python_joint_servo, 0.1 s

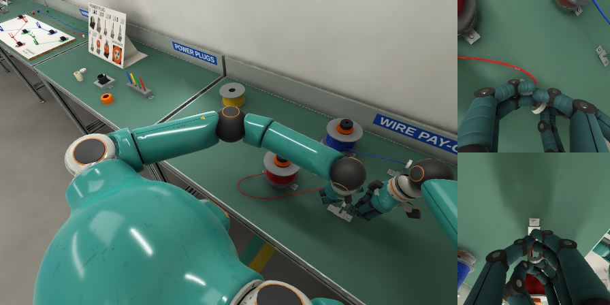R joints 76 78 -58 100 104 -74 -148, 490 -256 72, -3 33 -94, -100 -9 0, 0, tips 0 -8 147, 12 4 148, -12 4 148. L joints 110 2 -77 66 -116 85 45, 497 -197 71, 39 1 -92, 68 -68 27, 0, tips 0 7 128, 12 -5 130, -12 -4 130. Torso joints 430. Base. Camera 26 -237 744, 45 48 -76, 65 -75 -9
right.servo_j([1.335, 1.357, -1.006, 1.749, 1.815, -1.298, -2.582])
right.gripper.move(0.000)
right.move_thumb(0.000, -0.008, 0.147)
right.move_index(0.012, 0.004, 0.148)
right.move_middle(-0.012, 0.004, 0.148)
left.servo_j([1.921, 0.032, -1.344, 1.147, -2.031, 1.491, 0.790])
left.gripper.move(0.000)
left.move_thumb(0.000, 0.007, 0.128)
left.move_index(0.012, -0.005, 0.130)
left.move_middle(-0.012, -0.004, 0.130)
torso.move(0.430)
base.move(0.000, 0.000, 0.000)

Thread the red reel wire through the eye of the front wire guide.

right.move_thumb(0.000, 0.001, 0.143)
right.move_index(0.012, -0.004, 0.145)
right.move_middle(-0.012, -0.003, 0.145)
left.servo_j([1.920, 0.036, -1.344, 1.152, -2.031, 1.492, 0.791])
left.gripper.move(0.003)
left.move_thumb(0.000, 0.013, 0.129)
left.move_index(0.012, -0.011, 0.131)
left.move_middle(-0.012, -0.011, 0.131)
